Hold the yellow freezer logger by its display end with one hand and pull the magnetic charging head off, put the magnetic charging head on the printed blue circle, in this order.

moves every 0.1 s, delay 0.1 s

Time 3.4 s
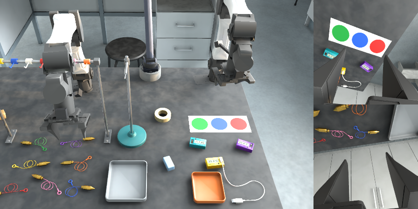C542 R437679408506588452599501514075 L567681480499600503599501514075

hold
R500496493498499500500
R500491483494499499500
R500481473489498499500
R498473467485497499500
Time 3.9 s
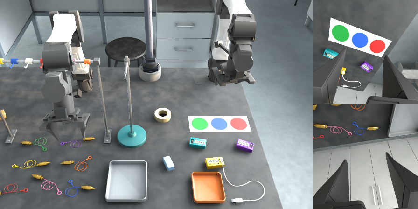C542 R437677405507585448599501514075 L567681480499600503599501514075

R497465465482496499500
R499459464480496500500
R503453466479495500500
R507449470479494500500
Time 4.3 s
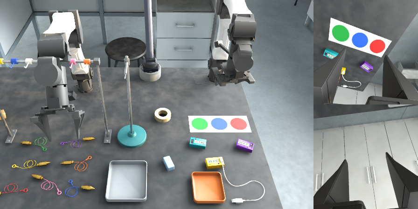C542 R437662393510571430598504518075 L567681480499600503599501514075

R509444475479494500500
R510440480479494501500
R514437489478493501500
R517437497478493501500
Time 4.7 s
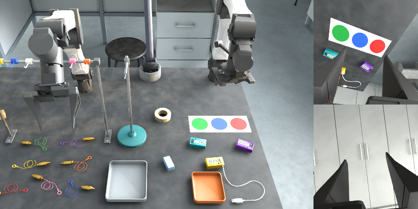C542 R439640386514549414597511522075 L567681480499600503599501514075

R520437506479493501500
R522430514479493501500
R525425523480493501500
R527425531481493501500
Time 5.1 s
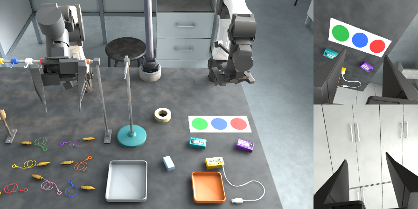C542 R447622387521530407595518527075 L567681480499600503599501514075

R530433537484493501500
R532444539487493501500
R532457540491493501500
R531466544493492501500
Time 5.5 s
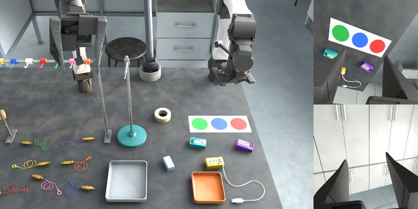C542 R460600398531513406591523533075 L567681480499600503599501514075

R532476547496492502500
R534487550499492503500
R536503549504491505500
R537516546507491508500
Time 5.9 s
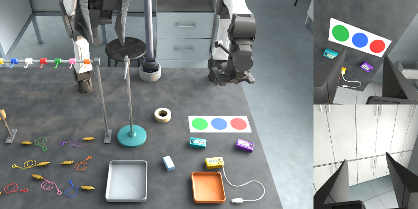C542 R476594417543512411585526545075 L567681480499600503599501514075

R535528541509492510500
R532533538510492511500
R531538533511492513500 L500502494499501501500
R531542525511493514500 L500504484498502502500
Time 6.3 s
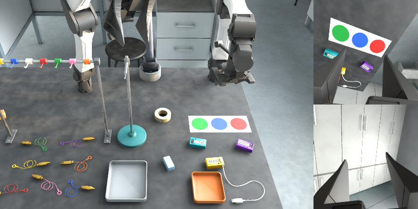C542 R490605430551528418577529557075 L567681480499600503599501514075

R534550518512493515500 L499506473496504502500
R537556515512493516500 L500508465494505503500
R537559513512492516500 L500509461494507504500
R538559513511492514500 L499510458494507504500
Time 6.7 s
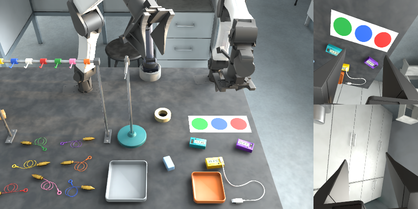C542 R503621438552547429565533569075 L567684471497600499600503509075

R537559510510492512500 L499511456493507504500
R538559507509492511487 L500512456493507504500
R538559501509492509500 L500513456493508505500
R535559497508493508500 L500513455493508504500
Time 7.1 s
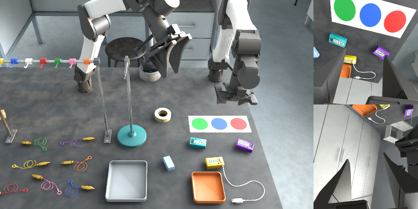C542 R518644441551563442551532580062 L567688454491599492600509497075

R532561493509493506500 L500513455492508504500
R529561489509494505500 L500514456492507504460
R528561487509494503500 L500515458493507505460
R526561484509495502500 L500516457492507504460
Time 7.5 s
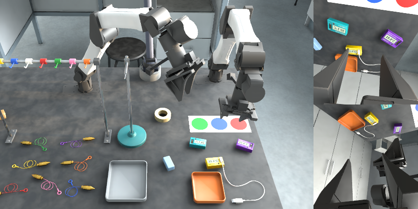C542 R528663438551571451544527586062 L567692440487598485599512487053

R523562481509495501500 L501517457492508504474
R521561480509495500500 L501517458492507504500
R518557479509496498500 L501517458492507504500
R517556477508496496500 L500517458491507504500
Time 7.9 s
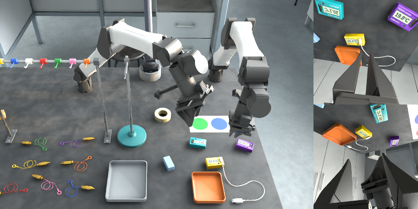C542 R537687431554577465538515591062 L567699424480595478596515475016

R515548477506496494500 L500516461491507504500
R513537478504496494500 L500514466492505503500
R510526483503497495500 L501511473493504503500
R509520487502498496500 L501508478493503502500
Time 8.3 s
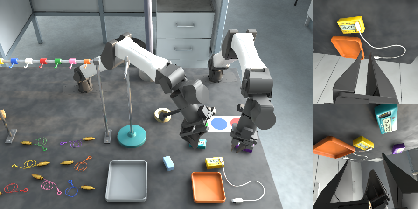C542 R541700425560575472536507593062 L567704414475593473593516468016

R507513490501498497500 L502505484
hold
hold
hold
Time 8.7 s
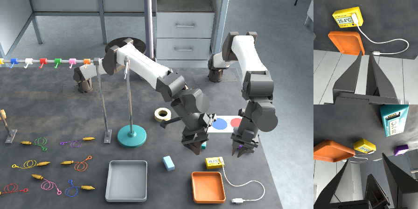C542 R543703422562574473535505594062 L567703410474591468593514466016

R502503496
R505504492499499498500
R509507487498499497500
R511514487498498495500
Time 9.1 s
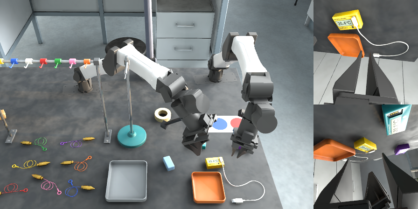C542 R544703421563573473535505594062 L567703409474591468593514466016

R512520489497497493500
R514519490495496491500
R513516492494496491500
R514513496496497492500
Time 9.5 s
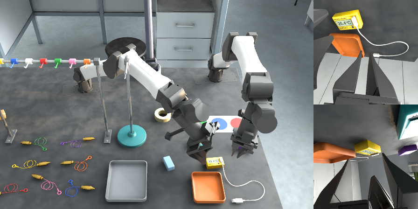C542 R549710417570565471532507594062 L567703409474591468593514466016

R514511498
R512507495
R509509496499500498500
R507511498
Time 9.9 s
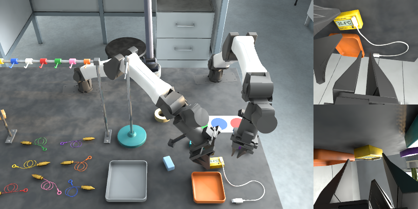C542 R553713416574560470531508595062 L567703409474591468593514466016

hold
hold
hold
R502509504501500500500
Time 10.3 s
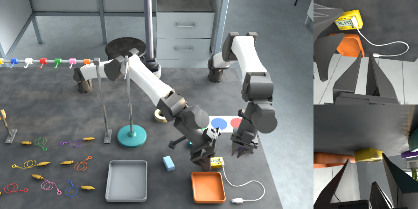C542 R553714415574560470531508595062 L567703409474591468593514466016

R500513507501500501460 L500509499
R499514507502500502460 L498506500500500500500
R499508505501500501460 L496505502500499499500
R497506502501501502465 L494514506503499497500
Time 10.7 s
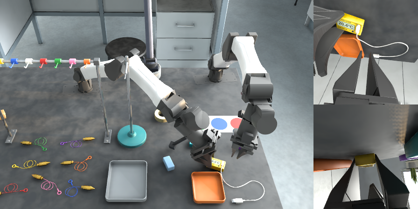C542 R554716417575560471531507595035 L567705409475591468593514466016

R497507502501501502500 L491520508506500496500
L489518504505501496500
L489514501504501496500
L491514500504500496500
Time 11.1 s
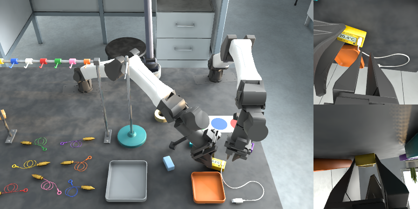C542 R554716417575560471531508595034 L564710411479594474593512466016

L494517501505500496500
L496516500
L497512498502500498500
L498507497
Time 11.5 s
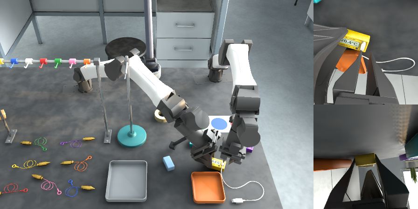C542 R554716417575560471531508595034 L562714411481596477593510466016

hold
hold
L497501499499499499500
L495497499498499500500
L493498502499500501500
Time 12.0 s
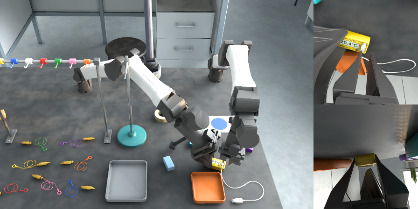C542 R554716417575560471531508595034 L562714411481595476594510466016

L493498504500500502500
L495499504501500503500
L497501504501499503500
L497499501
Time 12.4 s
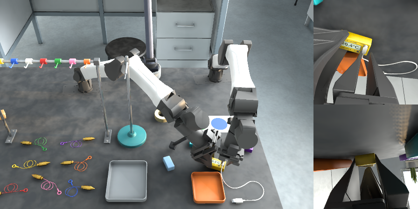C542 R554716417575560471531508595034 L561715411480595476594512467016

L497500501500500502500
hold
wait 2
L497497501
L496496502498500502500
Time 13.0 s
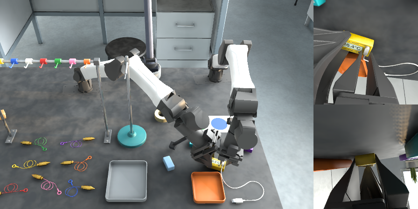C542 R554716417575560471531508595034 L560716412479595477593513467016

L498496502498499502500
L498497502
hold
L498496501
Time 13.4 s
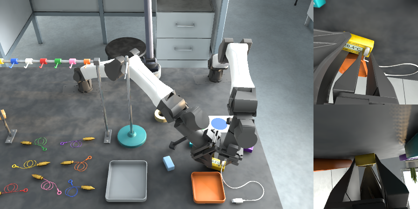C542 R554716417575560471531508595034 L560716412479595475594512467016

hold
hold
L497496501500500502484
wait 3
L499494500
L502491500500499501500
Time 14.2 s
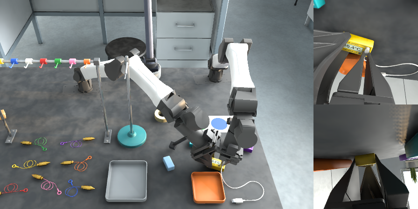C542 R554716417575560471531508595034 L560716412479595476593512466007

L503488501
L505487501
L506487502501499501500
L507486502501499501500
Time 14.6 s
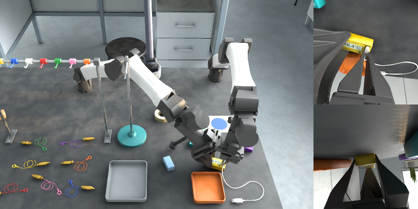C542 R554716417575559471530507595034 L562715413479595476593512466007

L506488501
L505494501
L503495502
hold
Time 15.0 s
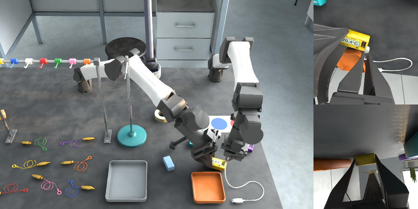C542 R554716417575559471530507595034 L563712413479595477594513467007

hold
hold
R496507502501501502528 L506494505499499501500
L511492512498498501500
L514492524499495500500
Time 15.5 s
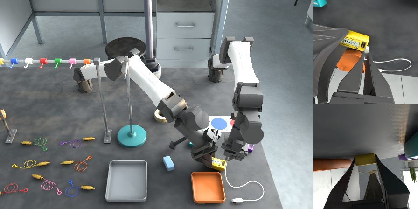C542 R554716416575559471531508595056 L565711414479595476594512468007

R497505505 L514491533499493499500
R499491506501500501500 L512492540499491499500
R500475507500500500500 L510493543499491500500
R499462509 L506495546499490500500
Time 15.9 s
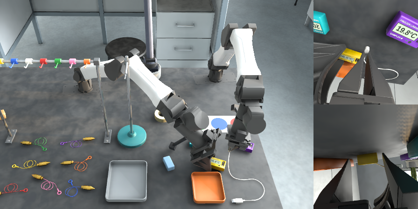C542 R554715416575559471531508595062 L569710425482595474596512475007

R498452509499501499500 L503495548499490500500
R494449514499501500500 L499495548499490499500
R490452519500501501500 L496497546499490499500
R489460521500501501500 L494501545499489499500
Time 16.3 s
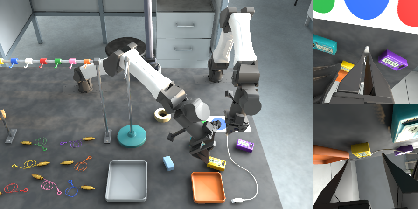C542 R552708421573563472531507595062 L569709443484594471598512486007

R489472520500501501500 L492504542499489499500
R490483516 L493507536498490499500
R492490512500501501500 L495508527498491500500
L496508517498493500500
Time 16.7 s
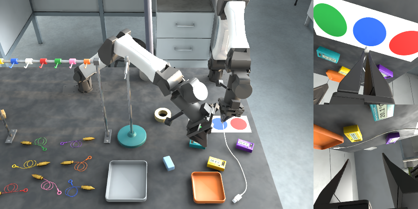C542 R548696427572563472531507595062 L566712461489594469599512502007

R497494505 L497507508498495499500
L499504502
hold
L500500501499499499500
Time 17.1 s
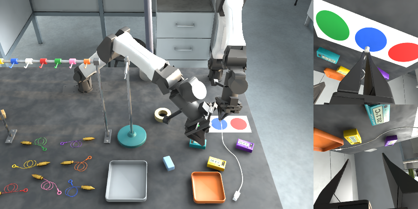C542 R547697428572564472531507595062 L565715464491594468599512507007

hold
hold
L502505502500500500500
L503511504501500500500
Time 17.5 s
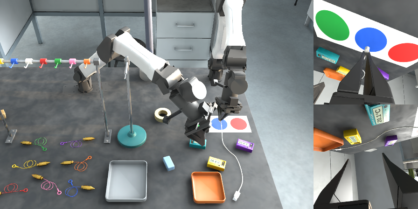C542 R547697428572564472530507595062 L565715464491594468599512508007

L501516505502501500500
L501518503
L501518502
L501515502502500501500
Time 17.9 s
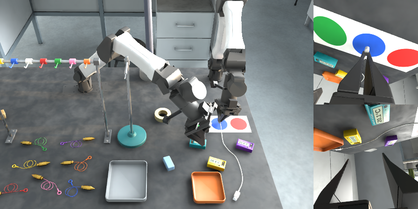C542 R547697428572564472530507595062 L565720465491595469599512507007

L501512502
L500512502
hold
hold
L501512502501500500515
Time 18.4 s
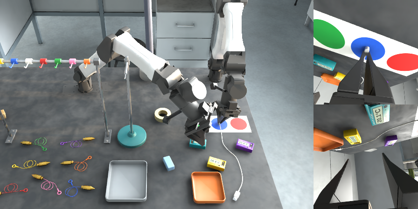C542 R547697428572564472530507595062 L565721465490595469599513508007

hold
hold
hold
L501501500501500500500
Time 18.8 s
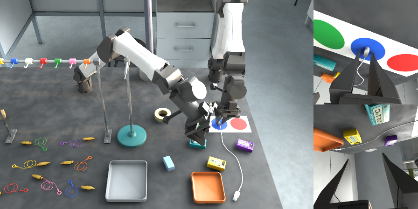C542 R547697428572564472530507595062 L565721465490594469599513508022

L501483497498500500500
L503466496497501500500
L506453494
L508452494
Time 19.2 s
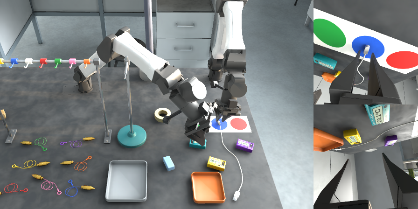C542 R547697428572564472530507595062 L566715465490595469599513507022

L508458498
L507467501
L506475501499500501500
L504483500
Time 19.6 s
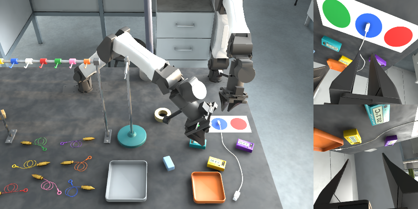C542 R547697428572564472530507595062 L568703465490594467599513507022

hold
L500492499
hold
hold
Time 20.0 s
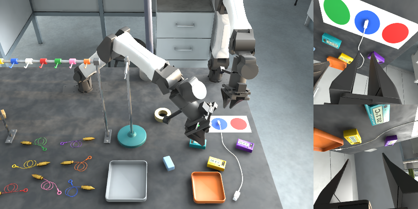C542 R547697428572564472530507595062 L569700465490594468599513507022

hold
hold
hold
hold
